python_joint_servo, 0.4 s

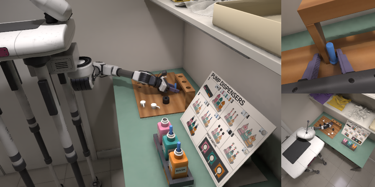R joints -84 76 99 129 158 52 -63, 781 101 23, 88 -3 -47, -3 -100 0, 40. Torso joints 589. Base. Camera 406 -1012 703, 11 85 -52, 98 -17 -6
arm.servo_j([-1.469, 1.327, 1.735, 2.257, 2.766, 0.903, -1.092])
arm.gripper.move(0.040)
torso.move(0.589)
base.move(0.000, 0.000, 0.000)

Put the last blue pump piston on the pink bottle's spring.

arm.servo_j([-1.518, 1.321, 1.749, 2.315, 2.775, 0.918, -1.088])
